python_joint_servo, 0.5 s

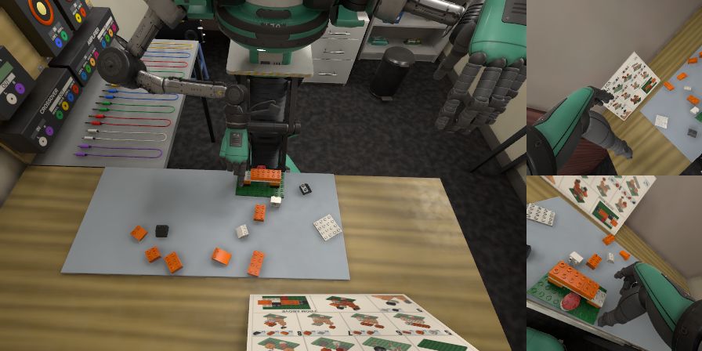R joints 43 45 -79 130 11 -87 82, 357 -76 101, 1 -1 -100, 100 -3 1, 57, tips 15 -2 125, 18 99 126, 6 41 80, -10 40 66, -21 39 60. L joints 80 61 -37 109 79 -99 25, 458 261 486, 0 0 -100, -97 25 0, 96, tips 15 12 123, 21 -106 124, 4 -106 125, -13 -107 122, -28 -104 102. Torso joints 345. Base. Camera 773 -18 739, -53 1 -85, -3 100 3
right.servo_j([0.757, 0.787, -1.376, 2.270, 0.197, -1.525, 1.434])
right.gripper.move(0.057)
right.move_thumb(0.015, -0.002, 0.125)
right.move_index(0.018, 0.099, 0.126)
right.move_middle(0.006, 0.041, 0.080)
right.move_ring(-0.010, 0.040, 0.066)
right.move_little(-0.021, 0.039, 0.060)
left.servo_j([1.402, 1.059, -0.652, 1.903, 1.386, -1.732, 0.444])
left.gripper.move(0.096)
left.move_thumb(0.015, 0.012, 0.123)
left.move_index(0.021, -0.106, 0.124)
left.move_middle(0.004, -0.106, 0.125)
left.move_ring(-0.013, -0.107, 0.122)
left.move_little(-0.028, -0.104, 0.102)
torso.move(0.345)
base.move(0.000, 0.000, 0.000)

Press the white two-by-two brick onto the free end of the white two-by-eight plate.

right.gripper.move(0.071)
right.move_thumb(0.015, -0.012, 0.123)
right.move_index(0.016, 0.105, 0.124)
right.move_middle(0.006, 0.044, 0.074)
right.move_ring(-0.010, 0.040, 0.067)
